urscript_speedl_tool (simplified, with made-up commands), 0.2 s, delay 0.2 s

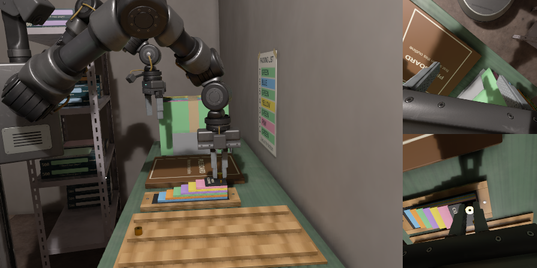R 38 279 835, 0 100 0, 100 0 2, 14. L -177 157 1172, 0 100 0, -45 0 89, 110. Base. Camera 349, -1 20 98, 100 4 0

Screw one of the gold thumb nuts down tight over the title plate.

right: speedl(in_tool([-0.001, -0.005, 0.000, 0.00, -0.01, 2.09]), a=5)
right: rq_move(255)
left: speedl(in_tool([0.000, 0.000, 0.000, 0.00, 0.00, 0.00]), a=5)
left: rq_move(0)
set_base([0.000, 0.000, 0.00])
